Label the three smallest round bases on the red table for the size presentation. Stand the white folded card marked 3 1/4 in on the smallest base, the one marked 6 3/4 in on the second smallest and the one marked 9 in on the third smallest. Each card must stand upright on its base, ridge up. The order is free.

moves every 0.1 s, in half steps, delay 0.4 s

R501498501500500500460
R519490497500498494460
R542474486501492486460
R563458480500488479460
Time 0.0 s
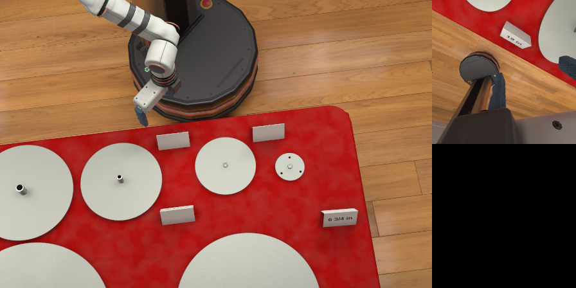C569 R440940455500600500439500421096e394848490

R578446475498486474465
R583438476497484470500
R583436478497482467500
R579432480496480469500
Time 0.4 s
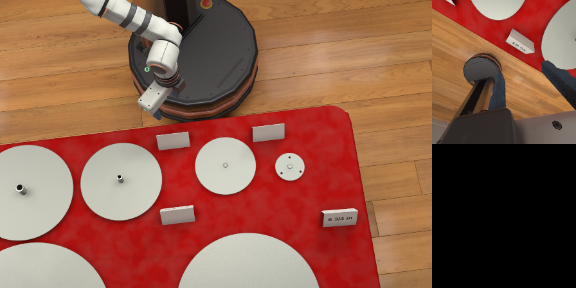C569 R446936453507600500442505419054e394848490

R574430484494480470500
R570426488494482470500
R568424489494482470500
R564422490493482471500
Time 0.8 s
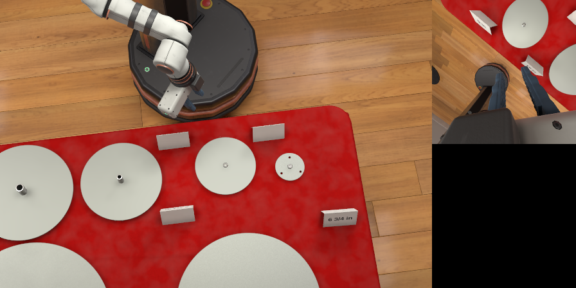C569 R464922448529596501455515412033e396850489

R560420494491482470500
R555418498490480471500
R551416500490480471500
R548414502490482471500
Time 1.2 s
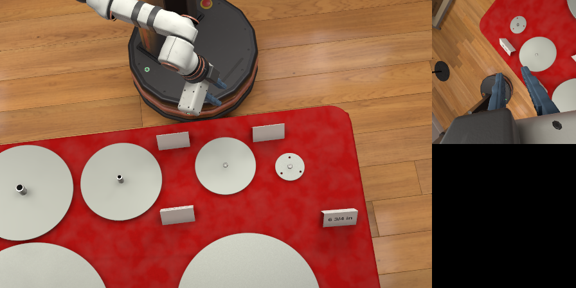C569 R479906444549587502472518406033e399853488

R545414502489482473500
R541414506487482471500
R538412509487482471500
R531418510488484475500
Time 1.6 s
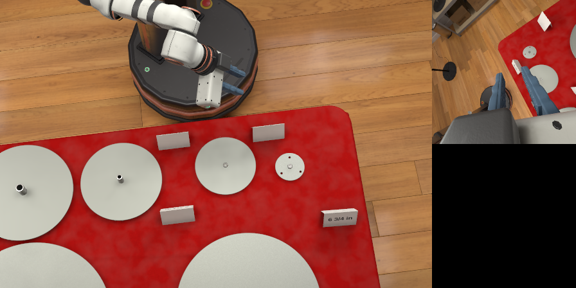C569 R490887444566575505491515402033e402853486

R524432511490486480500
R515456508492490485500
R507480505
hold
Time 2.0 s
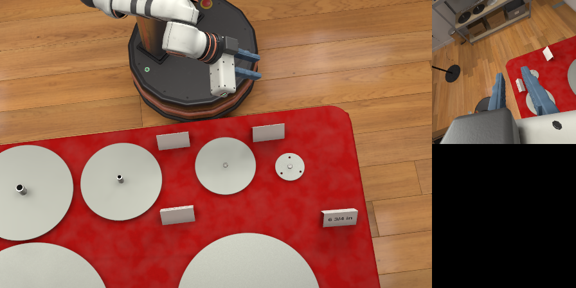C569 R499868445579561509507505400033e405852484

hold
hold
hold
hold
